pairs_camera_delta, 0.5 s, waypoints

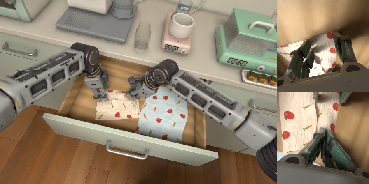R -30 15 754, -53 36 77, 19 -83 52, 3. L -159 1 753, 8 53 84, -5 -84 54, 58. Camera 1354, 13 -54 -83

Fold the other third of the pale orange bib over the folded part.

R: position x=-2 y=+0 z=+1 rotation rx=+0.3 ry=-0.2 rz=+0.2 grip=+3 | L: position x=-1 y=-2 z=+4 rotation rx=-0.8 ry=+2.8 rz=+4.4 grip=-18
